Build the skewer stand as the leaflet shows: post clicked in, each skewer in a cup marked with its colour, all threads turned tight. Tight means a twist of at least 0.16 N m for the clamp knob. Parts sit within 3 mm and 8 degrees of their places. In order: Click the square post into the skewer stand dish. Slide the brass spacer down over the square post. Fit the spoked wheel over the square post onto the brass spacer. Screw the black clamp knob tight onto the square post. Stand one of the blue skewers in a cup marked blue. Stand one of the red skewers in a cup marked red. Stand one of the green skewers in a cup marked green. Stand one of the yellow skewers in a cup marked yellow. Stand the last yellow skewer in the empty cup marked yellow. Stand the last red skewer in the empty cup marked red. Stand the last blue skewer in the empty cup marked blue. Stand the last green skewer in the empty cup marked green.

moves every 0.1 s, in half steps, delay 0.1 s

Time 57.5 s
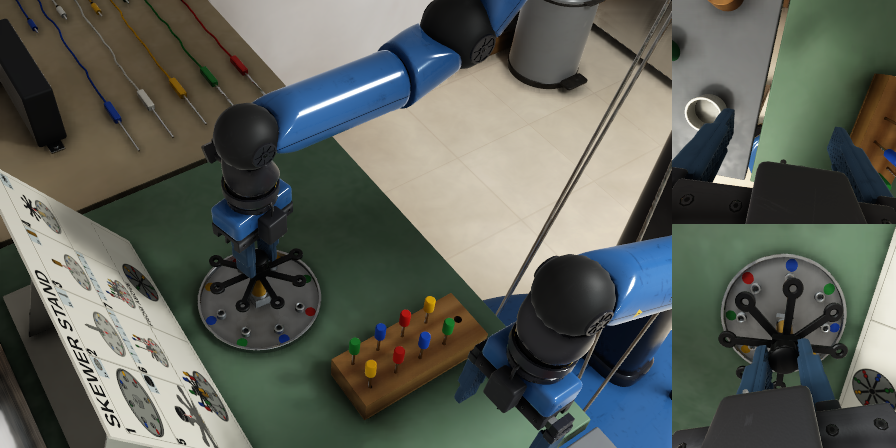C550 R479717412500600500425500433028e543655460 L551709349486599490441500580094e626672393

R500498500500610500500
R500498500500612500500
R500498500500612500500
R500498500500610500500
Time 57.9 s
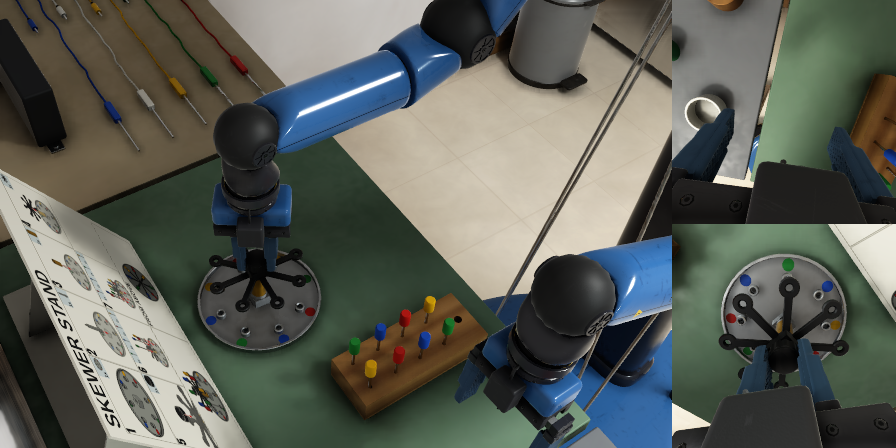C550 R479717412500600500402500522028e543655460 L551709349487599490441500580094e626672393

R500498500500610500500
R502498500500610500500
R502498500500610500500
R500498500500612500500
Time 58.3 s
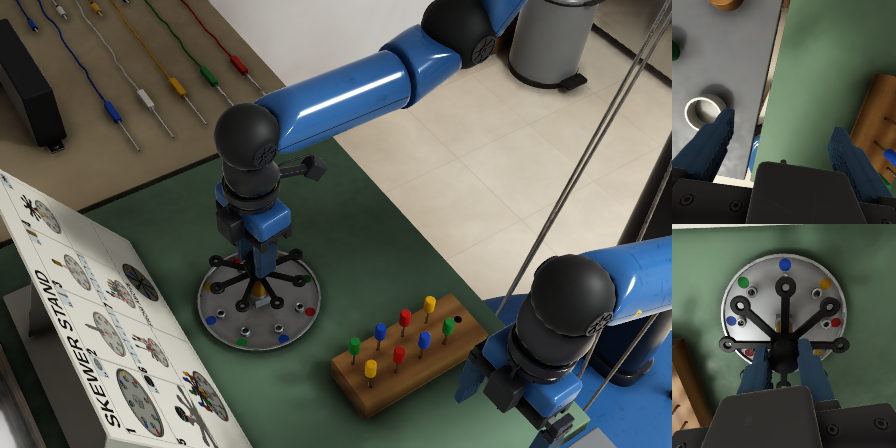C550 R479717412500600500442500582028e543655460 L551709349487599490441500580094e626672393

R500498500500612500500
R500498500500610500500
R502498500500610500500
R502498500500610500500
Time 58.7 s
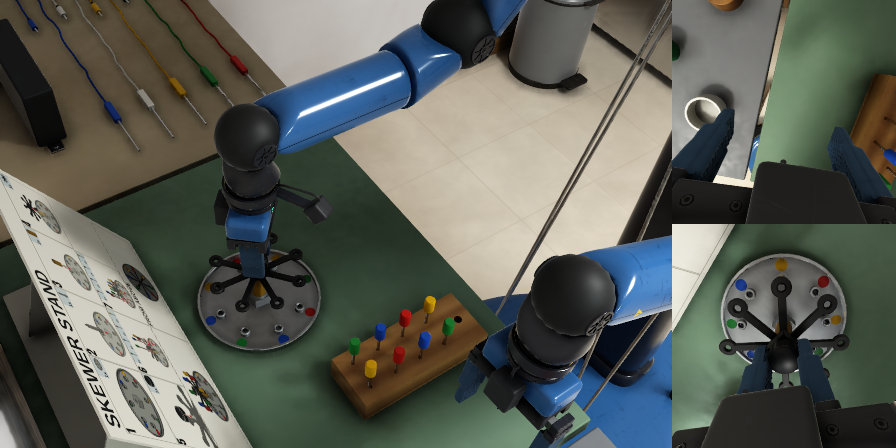C550 R479717412500600500523500597028e543655460 L551709349486599490441500580094e626672393

R500498502500612500500
R500500502500612500500
R500500500500610500500
R502500500500610500500
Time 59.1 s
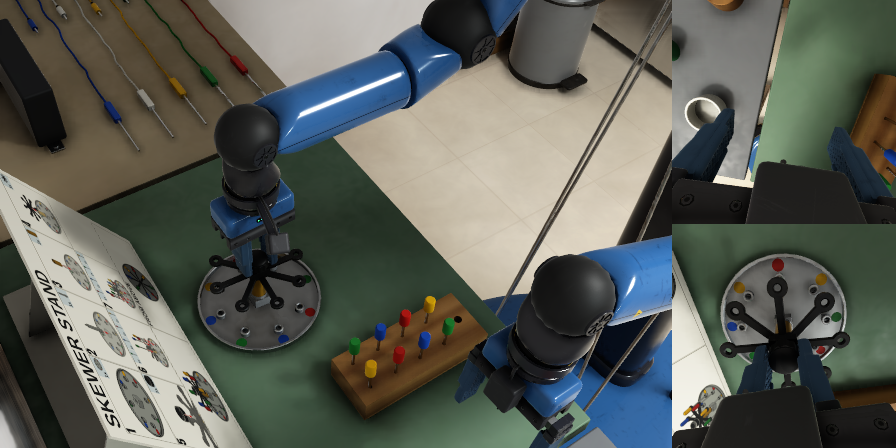C550 R479717412500600500588500548028e543655460 L551709349486599490441500580094e626672393

R502500500500610500500
R500500500500612500500
R500500500500612500500
R500500500500602500512
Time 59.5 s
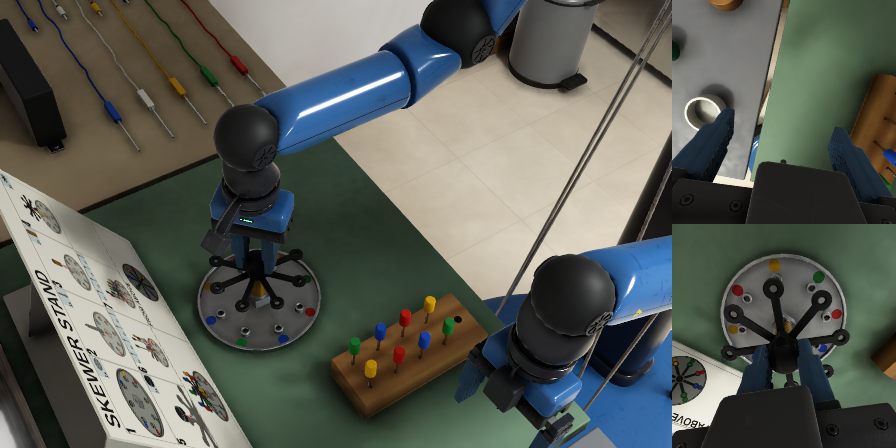C550 R479717412500600500594500466028e543655459 L551709349486599490441500580094e626672393

R500500500500564500500
hold
hold
R502498500500500500500
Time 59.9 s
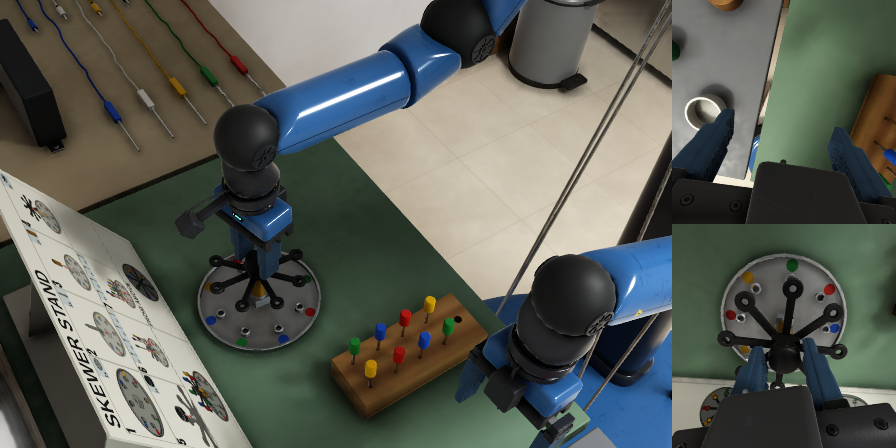C550 R479717412500600500574500433040e543655459 L551709349486599490441500580094e626672393

R502498502
R500500502500492500500
R500500500500452500500
R500498500500410500500
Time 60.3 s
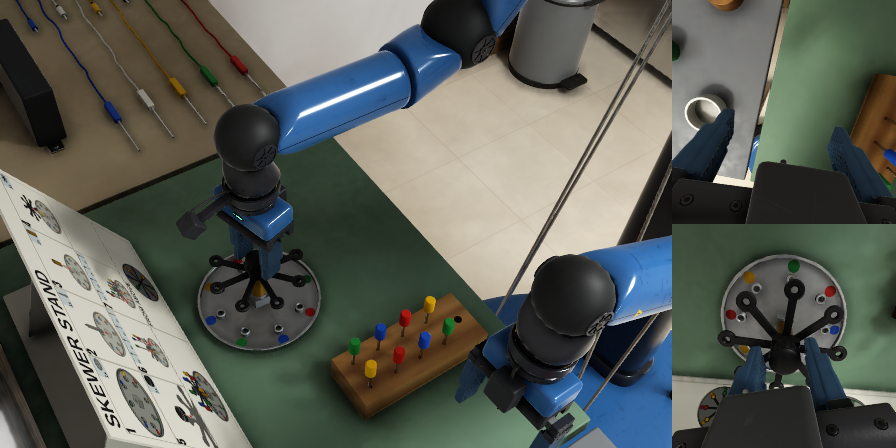C550 R479717412500600500579500439040e543655460 L551709349486599490441500580094e626672393

R500498500500392500500
R500500500500390500500
R500500500500388500500
R502498500500388500500
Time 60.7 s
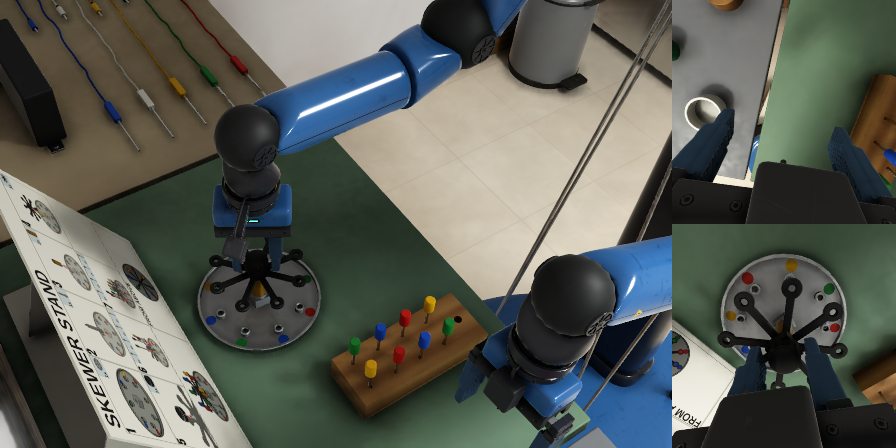C550 R479717412500600500597500525040e543655459 L551709349486599490441500580094e626672393

R500498500500388498500
R500500500500388498500
R500498502498388500500
R500498502500388500500
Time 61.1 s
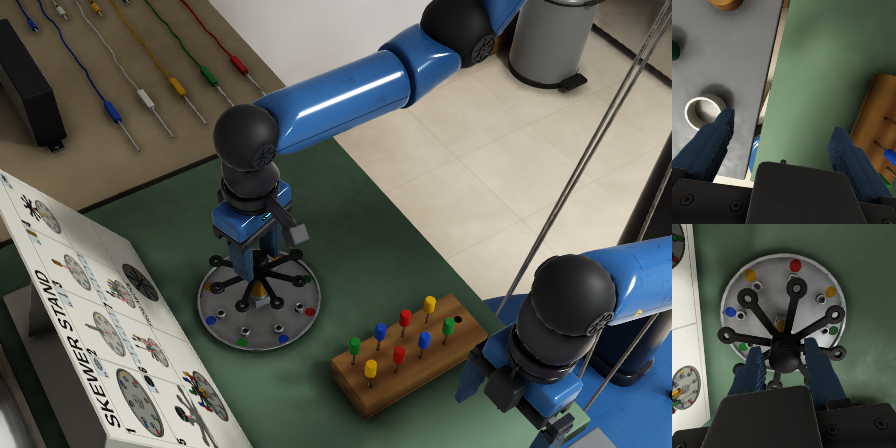C550 R479717412500600500545500589040e543655460 L551709349486599490441500580094e626672393

R500500500500388500500
R502500500500388500500
R502498500500388500500
R500498500500388500500
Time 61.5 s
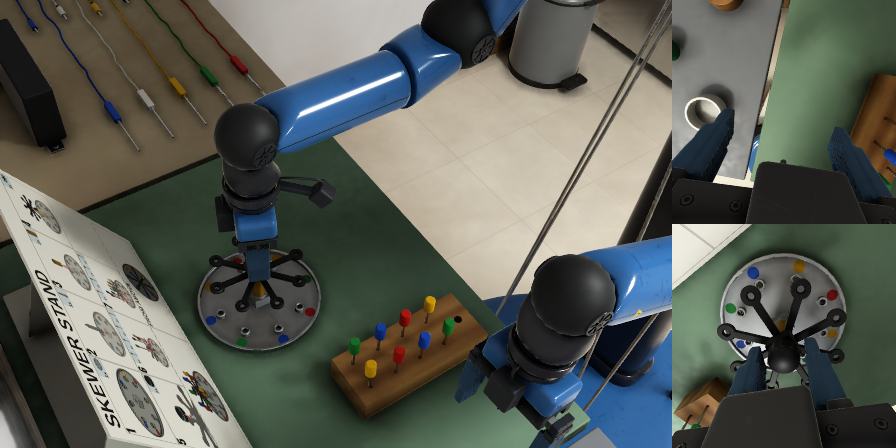C550 R479717412500600500472500596040e543655460 L551709349486599490441500580094e626672393

R500500500500390500500
R500500500500388500500
R500498500500388500500
R500498500500388500500
